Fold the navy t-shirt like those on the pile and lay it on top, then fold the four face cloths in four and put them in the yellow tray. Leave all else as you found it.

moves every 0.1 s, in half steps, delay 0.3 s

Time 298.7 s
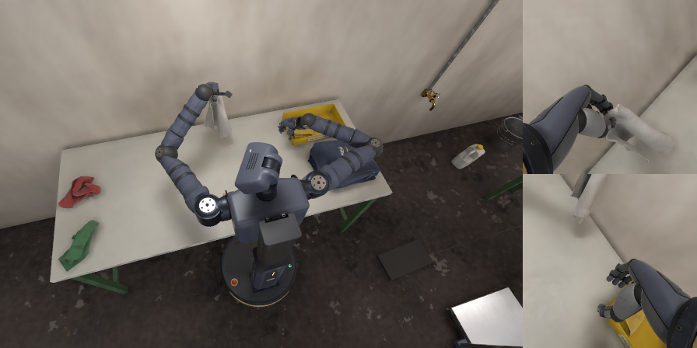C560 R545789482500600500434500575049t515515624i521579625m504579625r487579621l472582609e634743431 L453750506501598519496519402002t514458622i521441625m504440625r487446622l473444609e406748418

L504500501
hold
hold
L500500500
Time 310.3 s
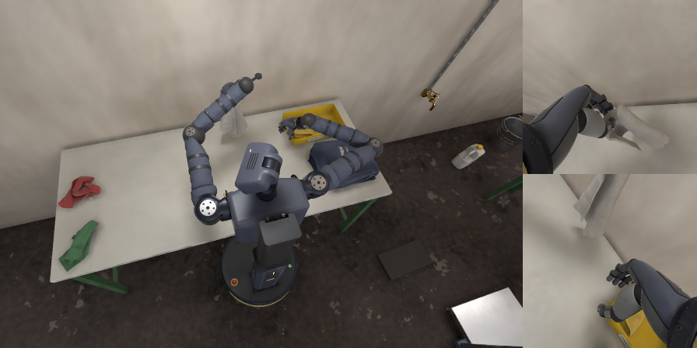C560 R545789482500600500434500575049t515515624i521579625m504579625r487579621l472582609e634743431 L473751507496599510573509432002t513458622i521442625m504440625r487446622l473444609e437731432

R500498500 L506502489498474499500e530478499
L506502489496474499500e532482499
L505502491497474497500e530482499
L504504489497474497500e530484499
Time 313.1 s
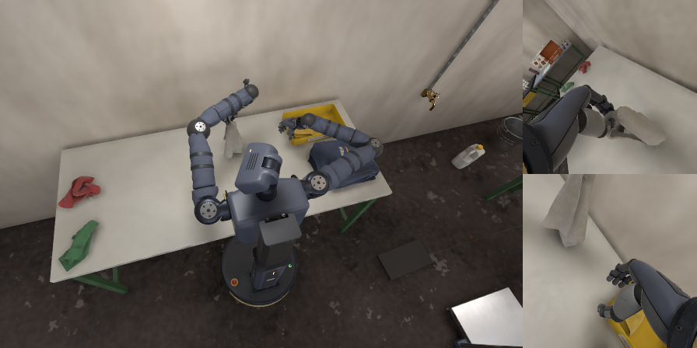C560 R545789482500600500434500575049t515515624i521579625m504579625r487579621l472582609e634743431 L470769489501600500600499505002t512459623i521443625m504441626r487447622l472445609e444719429

L476536472499500497500e466494487
L478536473499500497500e465504491
L478536473499498497500e463508490
L476536472499498497500
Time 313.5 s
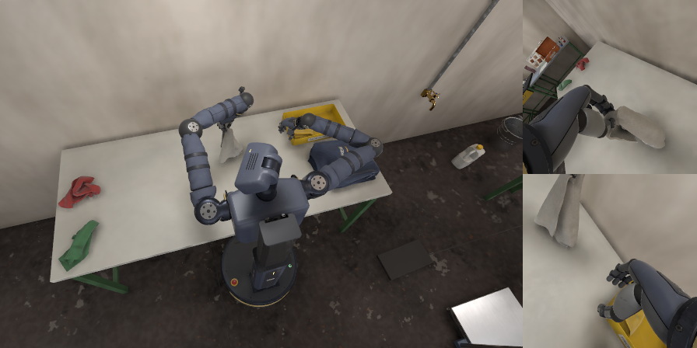C560 R545789482500600500434500575049t515515624i521579625m504579625r487579621l472582609e634743431 L465777483503600500600497505002t512459623i521443625m504441626r487447622l472445609e437716426

L475536471500500496500
L476536472
L476534472501500498500i499508497
L476534472499500497500
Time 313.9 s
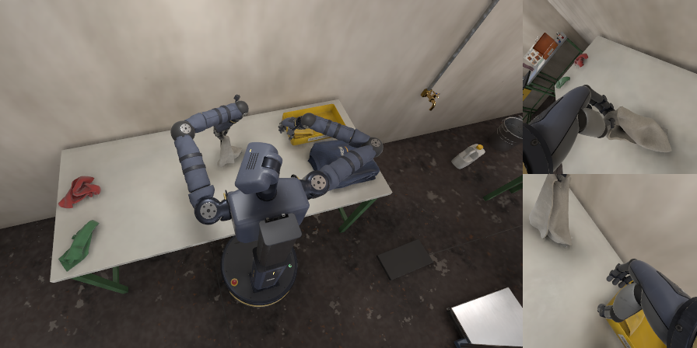C560 R545789482500600500434500575049t515515624i521579625m504579625r487579621l472582609e634743431 L460786477505600500600495506002t512459623i521443625m504441626r487447622l472445609e429718424

L475534469499500497500
L475536469501500498500
L475534471501500496500
L476534472500500496500e472508485
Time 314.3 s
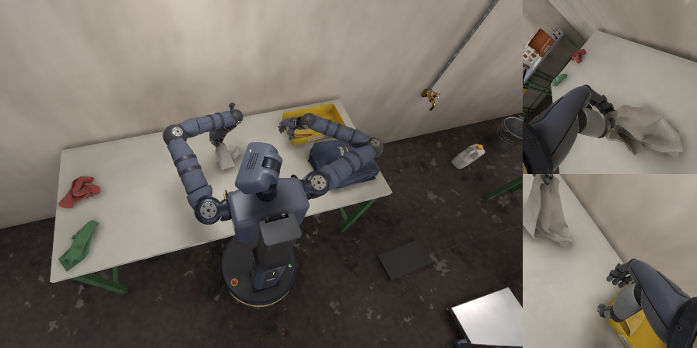C560 R545789482500600500434500575049t515515624i521579625m504579625r487579621l472582609e634743431 L455793471507600500600493505002t511459623i521443625m504441626r487447622l472445609e421720422

L475534469
L475532469499500497500
L475532469
L475532469499500497500e468526483
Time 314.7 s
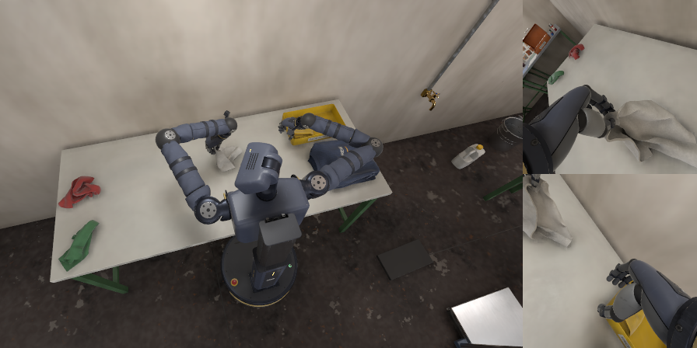C560 R545789482500600500434500575049t515515624i521579625m504579625r487579621l472582609e634743431 L450801464510600501599490505002t511459623i521443625m504441626r487447622l472445609e413723418

L475532469499500497500
L473532469501500496500
L473532469
L475532469499500497500
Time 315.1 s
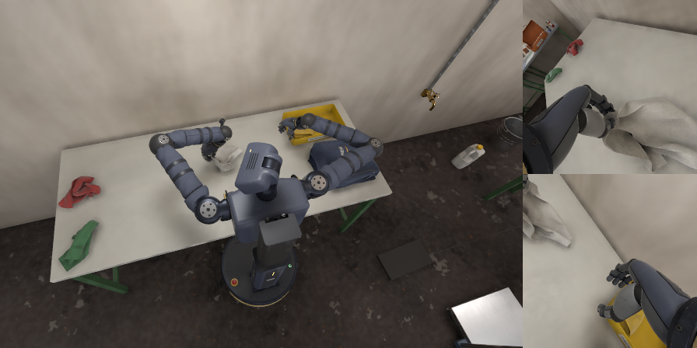C560 R545789482500600500434500575049t515515624i521579625m504579625r487579621l472582609e634743431 L444808457511599500599489505002t511459623i521443625m504441626r487447622l472445609e407727415

L475530469499498497500
L473530469
L473530469501500498500
L474530467500500496500
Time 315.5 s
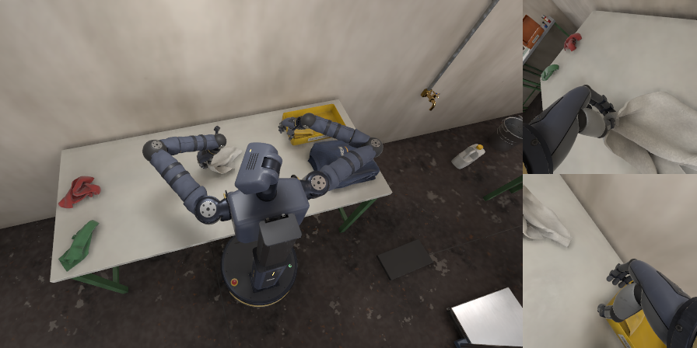C560 R545789482500600500434500575049t515515624i521579625m504579625r487579621l472582609e634743431 L439815451514599500599486505002t511459623i521443625m504441626r487447622l472445609e400731410

L474528467500500496500e468524466
L473528469e465534463
L473528469501500498500e467532462
L473526469500500496500e469528458
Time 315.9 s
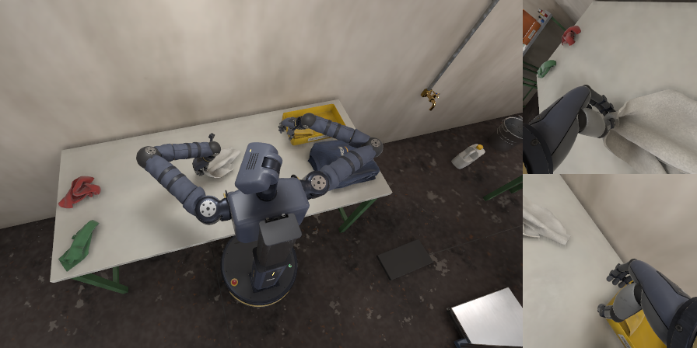C560 R545789482500600500434500575049t515515624i521579625m504579625r487579621l472582609e634743431 L433822443516599501599484506002t511459623i521443625m504441626r487447622l472445609e394735404

L472526466500500494500e466532449
L471526463500500494500e466536442
L472522468500500494500e475530448
L476518472502500494500
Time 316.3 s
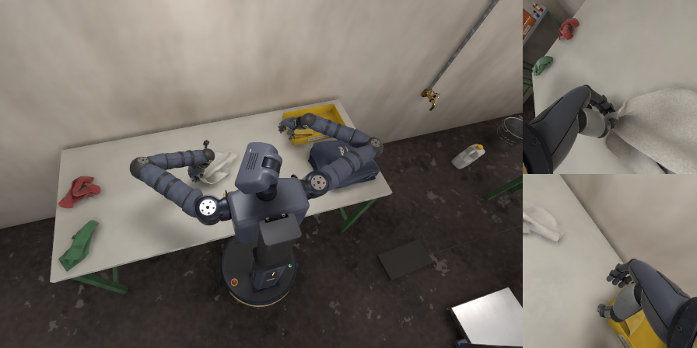C560 R545789482500600500434500575049t515515624i521579625m504579625r487579621l472582609e634743431 L427828437519598501598481505002t511459623i521443625m504441626r487447622l472445609e387742396

L483514478501500496500
L487510484499500497500
L493504491
hold
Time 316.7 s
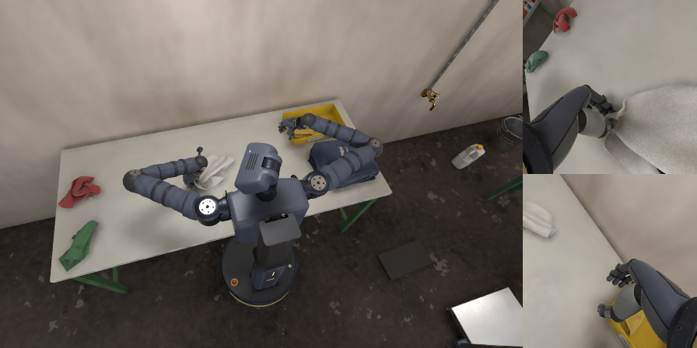C560 R545789482500600500434500575049t515515624i521579625m504579625r487579621l472582609e634743431 L422833430523597502597477505002t511459623i521443625m504441626r487447622l472445609e381748384

hold
hold
R484500498 L500500500500504500500
R465500495 L499500502502510501500
R449502493 L499500502501514503500
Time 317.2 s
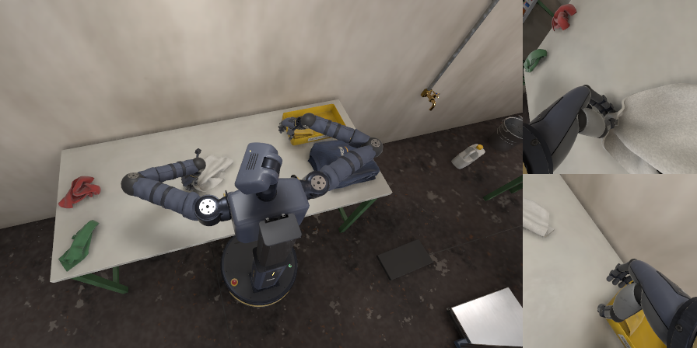C560 R545789482500600500434500575049t515515624i521579625m504579625r487579621l472582609e634743431 L421834428524597501597476505002t511459623i521443625m504441626r487447622l472445609e379748381

R434502492500498500500 L500498500501518503500
R422504492 L500498500501522503500e493512485
R416506491t500501500r500499500l500499500 L500498500502524505500
R414508491i500499500m500499500e433480558 L498498499502526505500
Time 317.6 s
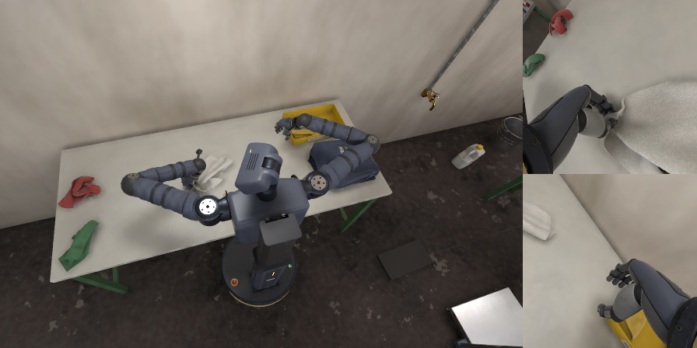C560 R538789482500600500434500575049t515515624i521579625m504579625r487579621l472582609e630742436 L421834428523597500597477499002t512459623i521443625m504441626r487447622l472445609e379748380

R416510490502498501500 L498498499503526503500
R418510490 L501498498503526503500
R420512491 L503498499502526505500
R422514492501498503500m500499500 L502498501502526505500
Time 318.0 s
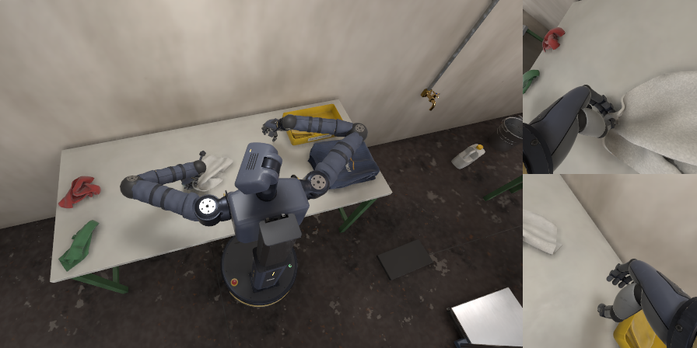C560 R520791480500600500433501575049t515515624i521579625m504579625r487579621l472581609e617738449 L420833428520598497596480481002t512459623i521443625m504441626r487447622l472445609e378750378

R422516492e425498534 L500498500503526503500
R424516491 L499498497503526503500
R424516491r500499500l500499500 L501498498503526503500
R426520491500498500500t500505500i500497500m500499500 L501498498502524505500
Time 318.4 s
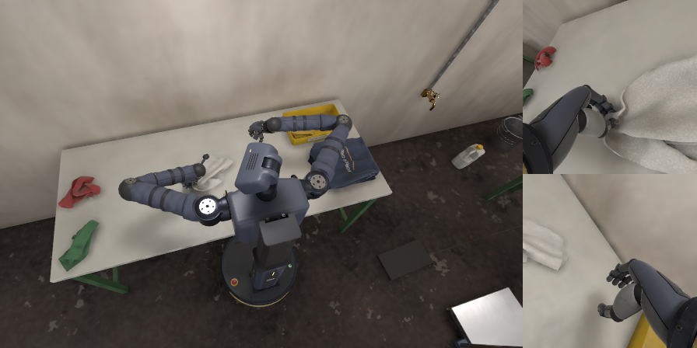C560 R502794478500600500432500574048t515516624i521578625m504578625r487579621l472581609e600738459 L421833428516599495591484461002t513459623i521443625m504441626r487447622l472445609e378750375

R428522492t500500501i500500501m501500500 L500498500502524505500
R430522493t500504500i500498500m500499500e427508513 L500498500501526503500e495512473
R430522493501498503500t499500500m500500501r500499500l500499500e426510508 L501498498501526503500
R430522493t500499500i500499500e430514505 L500498496502526505500
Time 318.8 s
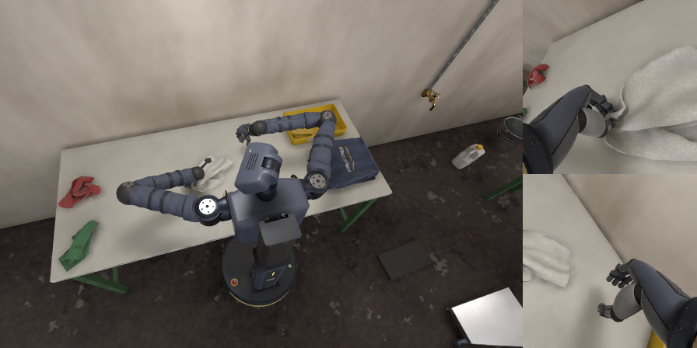C560 R485798476500600500432500573046t515516624i521578625m504578625r487578621l472580609e583739465 L420833428512599495582487444002t513459623i521442625m504441626r487447622l472445609e377750371

R433524492t500498500 L500498500502526505500
R434526492502498501500m500499499 L500498500503524503500
R436528495 L501498498503524503500
R436534493 L501498496503522503500
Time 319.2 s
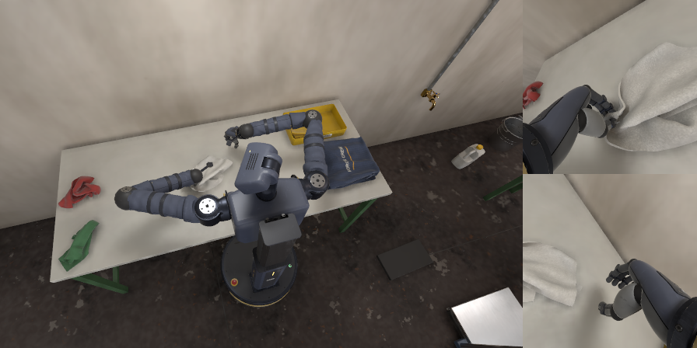C560 R470803474499600501431499572043t515518624i521576625m504577626r488577621l472579609e567741467 L420832427507600494570490429002t514459623i521442625m504441626r487447622l472445609e376751365

R436540493500498500500e437524491 L501498498506520502500e498510467
R440548494e438530489 L501498498506520502500
R443552493501498503500e446536486 L499500497506520502500
R449554493501496503500e448536485 L499498497506518502500
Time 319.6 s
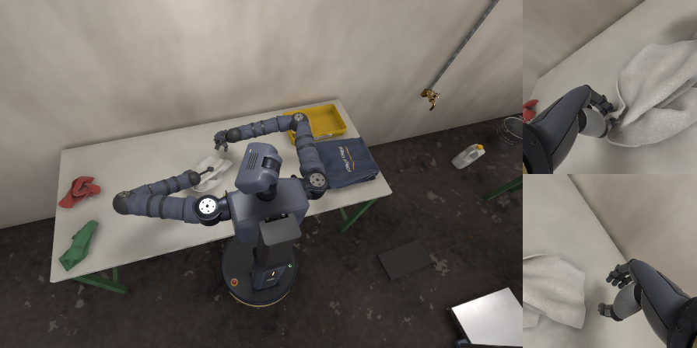C560 R455809473499600501430499572045t515517624i521576626m504576625r488577621l472579609e552746466 L420832427503600495556494417002t514459623i521442625m504441626r487447622l472445609e375751360

R456550496e457536484 L501498498504516501500
R465538497e472540485 L501498498502514501500
R475526497e481542488 L501500498502510501500e504502484
R490514498e489528494
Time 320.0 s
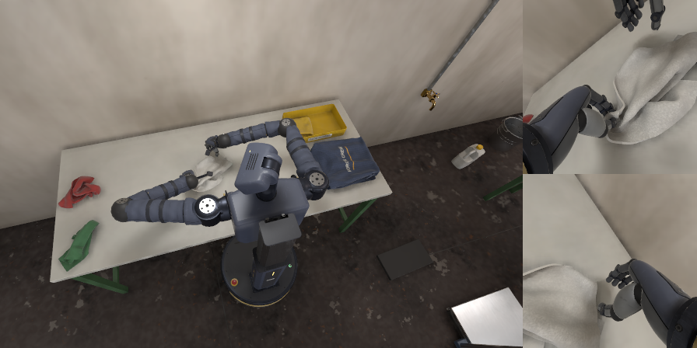C560 R442821471499600501428499570045t515517624i521576626m504576625r488577621l472579609e539753463 L420832427501600499543498410002t515459623i521442625m504441626r487447622l472445609e375753353

hold
R500500500 L500498500
R500500500500498500500
hold
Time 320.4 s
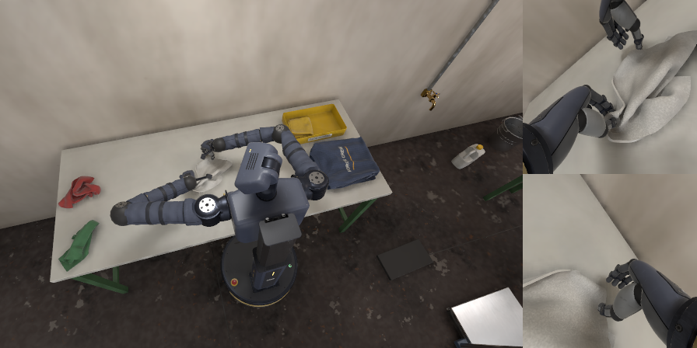C560 R437827471499600501428499570045t515517624i521576626m504576625r488577621l472579609e534761460 L420832427500600500536500407002t515459623i521442625m504441626r487447622l472445609e375753350

hold
R501504498
R499510497e503520497
R498518495e502532494
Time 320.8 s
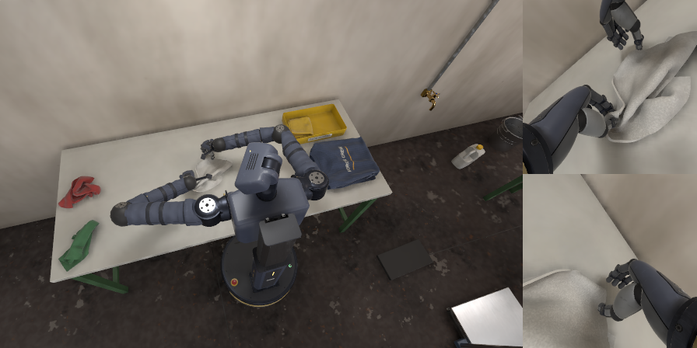C560 R437827471499600501428498569045t515517624i521576626m504576625r488577621l472579609e534761460 L420831427501600500536500407002t515459623i521442625m504441626r487447622l472445609e375753350

R498522495e498530493
R497524492e497528492
R497524492e495530492
R496518494e497526492
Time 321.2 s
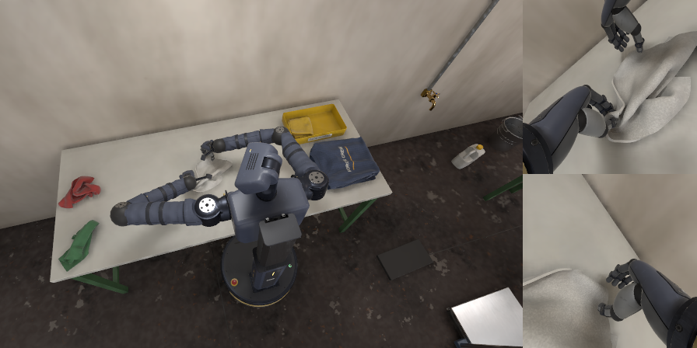C560 R437829470499600501428499569045t515517624i521576626m504576625r488577621l472579609e534765460 L420831427501600500536500407002t515459623i521442625m504441626r487447622l472445609e375753350

R497512497e500522494
R501506498502502501500
hold
R500500500500500500500
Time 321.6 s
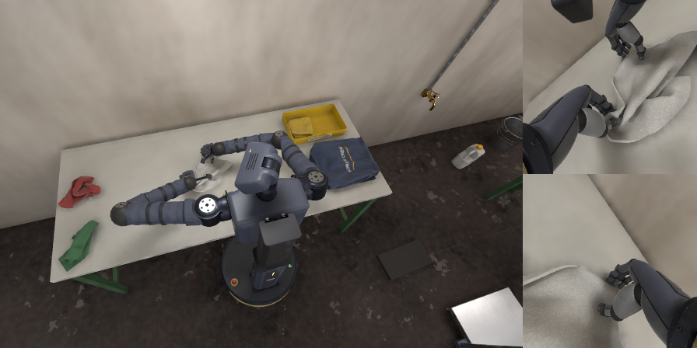C560 R436834469499600501428499569045t515517624i521576626m504576625r488577621l472579609e534771458 L420832427501600500536500407002t515459623i521442625m504441626r487447622l472445609e375753350

hold
hold
hold
hold
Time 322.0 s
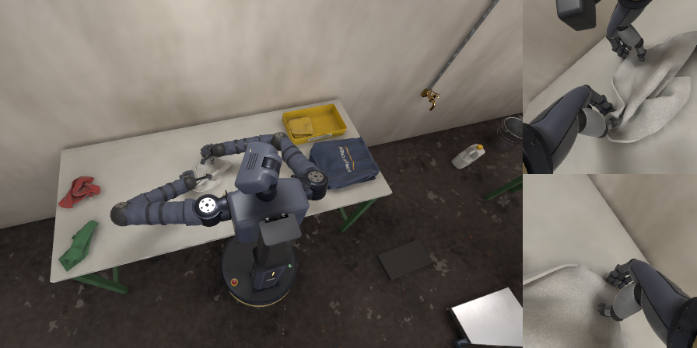C560 R436835469499600502428498570045t515517624i521576626m504576625r488577621l472579609e534773458 L420831427501600500536500407002t515459623i521442625m504441626r487447622l472445609e375753350

R500502500
R500504500
R500506500
R500506500
hold
R502504501
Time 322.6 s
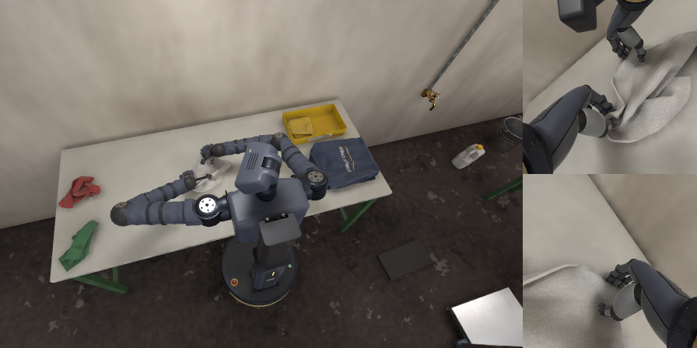C560 R435835469499600501428498569045t515517624i521576626m504576625r488577621l472579609e534773458 L420831427501600500536500407002t515459623i521442625m504441626r487447622l472445609e375753350

Rt500501500
hold
R500504500
R500506500t500503500i500497499m500497500r500497500l500497500
Rt500507499i500495499m500499500r500493500l500493500
R502504501t501513498i500492499m500498500
Rt502518497i500491499m500497500
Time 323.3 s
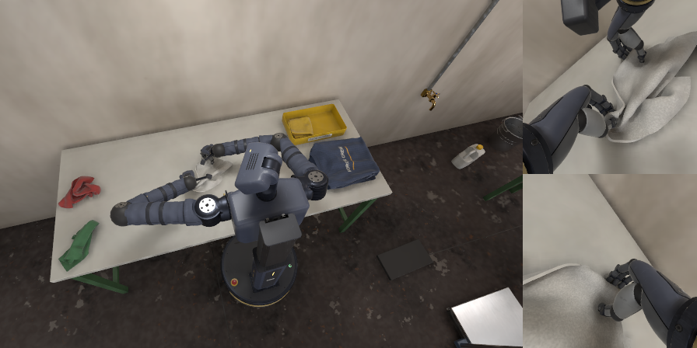C560 R435836469499600501428498569044t515517624i521576626m504576625r488577621l472579609e533773457 L420831426501600500536500407002t515459623i521442625m504441626r487447622l472445609e375753350

Rt501515497i500492499m500496499r500497500l500497500
R500504500t501511498i500494499m500495499r500496500l500496500
Rt500504500m500495500r500495500l500495500
R500502500t500498501i500499500r500495500l500495500
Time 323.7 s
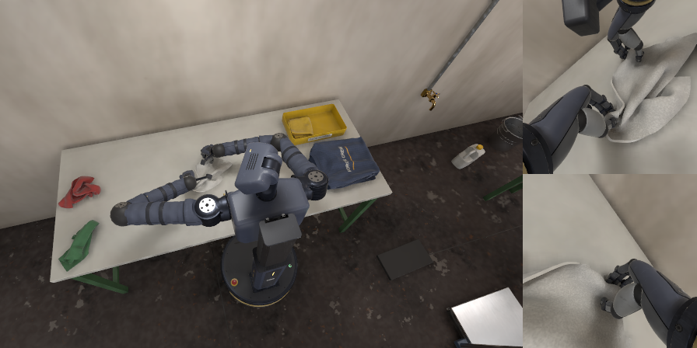C560 R435836469499600501428498569024t516531622i521567624m504573625r488570621l472572609e534773457 L420832427501600500536500407002t515459623i521442625m504441626r487447622l472445609e375753350

Rt499495502r500496500
R500504500i500500501r500497500l500497500
Rt499494502i500501501r500498500
R502506501t499494502r500498500l501498500
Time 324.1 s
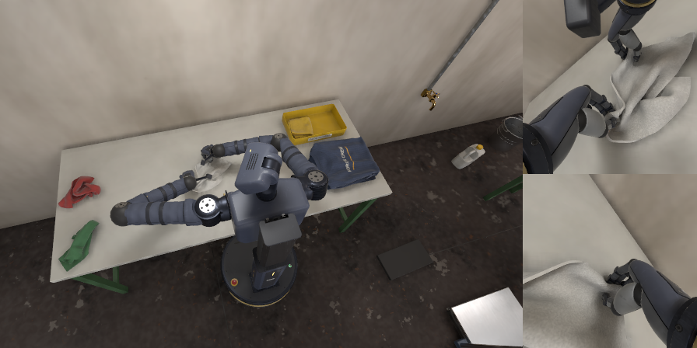C560 R435837469499600501428498569014t516536622i521563624m504567625r488564621l472566609e534774457 L420831427501600500536500407002t515459623i521442625m504441626r487447622l472445609e375753350

hold
Rt499493502i500501500r500501500l500501500
Rm500498500r500504500l500504500
Rt499497501i500499500m500500501r500500501l500499500
R503506499t500502500i500497499m500499500r500499500l500498500
Rt500504499i500495499
Rt500505499i500495499m500498499r500498500
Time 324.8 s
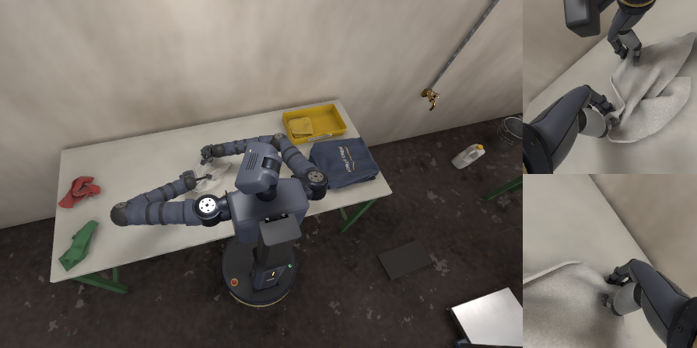C560 R435837469499600501428498569016t516535622i521565625m504566625r488564621l472566609e533774457 L420831426501600500536500407002t515459623i521442625m504441626r487447622l472445609e375753350

Rt501509498i500494499m500497499r500499500
Ri500495499m500497499r500499500l500499500
Rt501508498i500495499m500497500r500499500
Rt500507498i500494499m500497500r500498500l500498500
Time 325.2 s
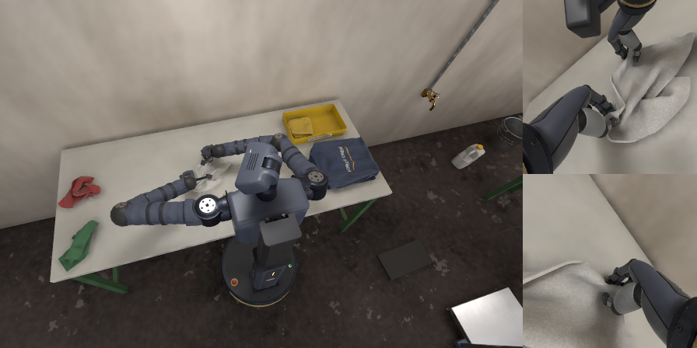C560 R435837468499600501428498569010t516538622i521561624m504565624r488561622l472563609e534774457 L420831426501600500536500407002t515459623i521442625m504441626r487447622l472445609e375753350

Rt500508497i499494498l500498500
R499506502i499493498m500497499r500497500l500497500
Rt500508497
Ri500493498
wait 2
Rt501509497
